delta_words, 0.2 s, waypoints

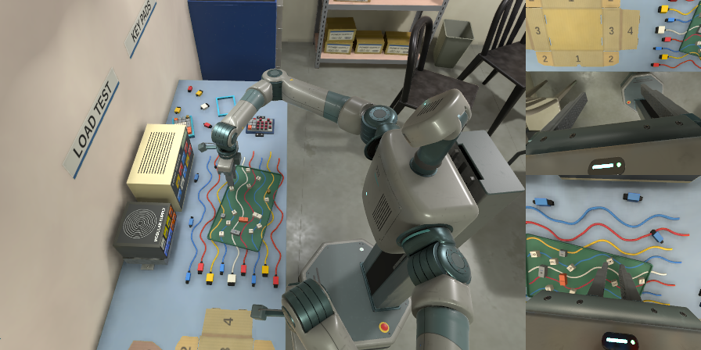R -135 1058 739, 0 100 0, 17 0 98, 26. L 68 846 147, 0 100 0, -10 0 100, 128. Base. Camera 1119, -1 81 58, 100 1 0

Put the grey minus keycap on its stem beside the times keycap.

R left 17 near 69 cw 1 L right 0 tipaway 0 B500500500
